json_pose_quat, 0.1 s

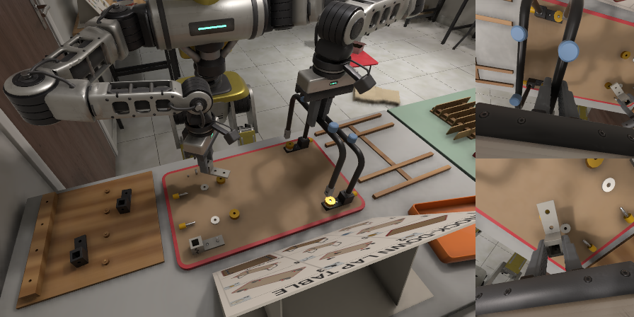R 340 -86 88, -1 0 -100, 84 -53 -1, 24. L 396 175 217, 0 0 -100, 6 -100 0, 13. Base. Camera 813 -124 591, -67 17 -72, 27 96 -2
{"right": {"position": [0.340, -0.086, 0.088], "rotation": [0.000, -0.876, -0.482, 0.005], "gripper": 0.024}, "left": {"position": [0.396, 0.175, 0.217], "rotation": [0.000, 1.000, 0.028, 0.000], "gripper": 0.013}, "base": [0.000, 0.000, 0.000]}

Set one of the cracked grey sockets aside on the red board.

{"right": {"position": [0.357, -0.050, 0.088], "rotation": [0.000, -0.938, -0.347, 0.001], "gripper": 0.000}, "left": {"gripper": 0.000}}
